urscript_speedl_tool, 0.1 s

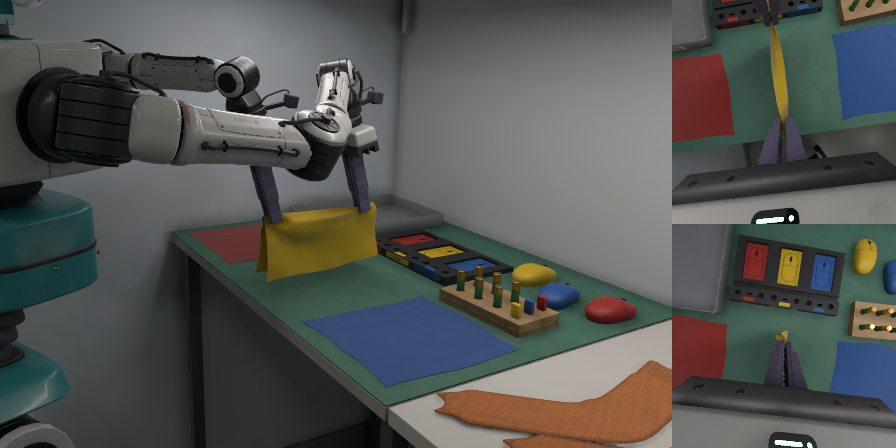R 60 333 1312, 22 97 13, 52 0 -86, 3. L -108 332 1217, 22 97 12, 51 -1 -86, 8. Base. Camera 474, 1 27 96, 100 -2 0

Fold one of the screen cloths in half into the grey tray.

speedl(in_tool([0.012, -0.001, -0.043, 0.00, 0.00, 0.00]), a=5) # right
rq_move(244) # right
speedl(in_tool([0.017, 0.000, -0.041, 0.00, 0.00, 0.00]), a=5) # left
rq_move(246) # left
set_base([0.000, 0.000, 0.00])
